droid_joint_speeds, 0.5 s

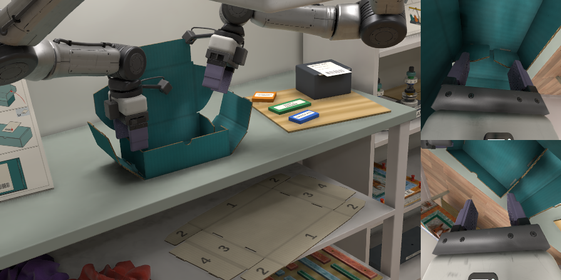R joints 25 31 -53 112 59 -81 21, 370 -63 162, -12 45 -88, 57 -70 -44, 57. L joints 48 34 -89 98 51 -74 -25, 416 136 75, 0 0 -100, -100 9 0, 74. Torso joints 567. Base. Camera -766 697 603, 77 -50 -39, -56 -83 -5

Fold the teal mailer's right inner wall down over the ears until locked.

[-0.27, 0.21, 0.34, -0.04, 0.30, 0.33, 0.16, 0.39, 0.00, 0.00, 0.00, 0.00, 0.00, 0.00, 0.00, 0.21, 0.000, 0.000, 0.000, 0.000]
